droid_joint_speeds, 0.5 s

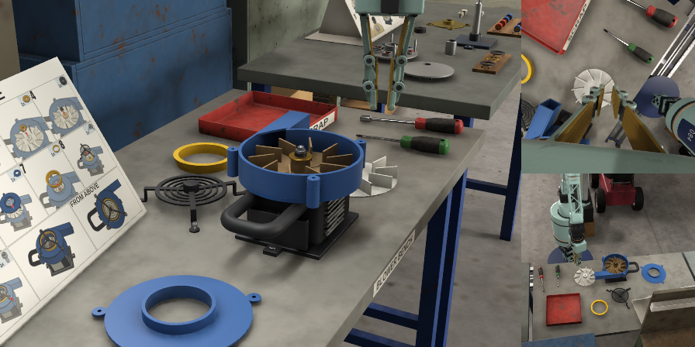R joints 27 27 126 -3 27 73, 551 -273 156, -1 -2 -100, -99 12 1, 20. Torso joints 104. Base. Camera 817 1107 603, -3 -92 -40, -100 3 0

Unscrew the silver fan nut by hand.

[-0.38, -0.02, -0.17, 0.00, 0.18, 1.46, 0.89, 0.000, 0.000, 0.000, 0.000]
